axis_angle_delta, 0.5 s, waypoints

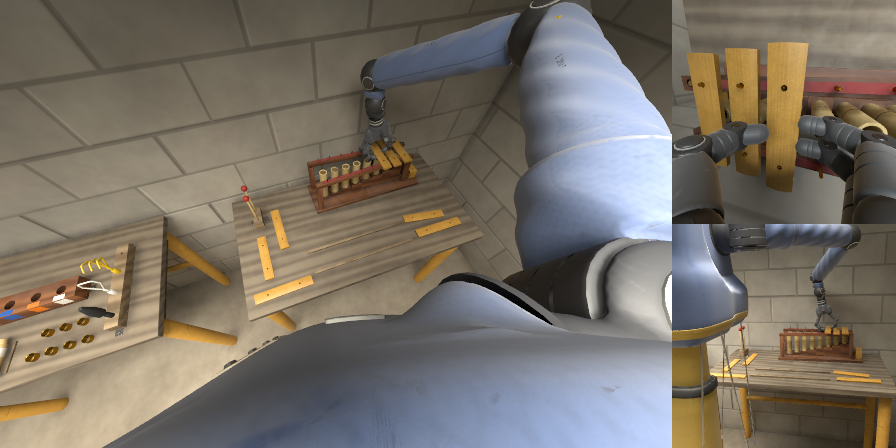R 861 -441 204, 2 -22 -98, -6 97 -22, 32, tips 0 -29 159, 15 25 159, -15 25 160. Base. Head -16 58. Camera 125 -27 928, 50 -14 -85, -28 -96 0

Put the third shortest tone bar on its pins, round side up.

position: 0.0 0.0 -0.8; gripper: 3.0; thumb: 0.0 -0.1 -0.1
base: 0.0 0.0 0.0
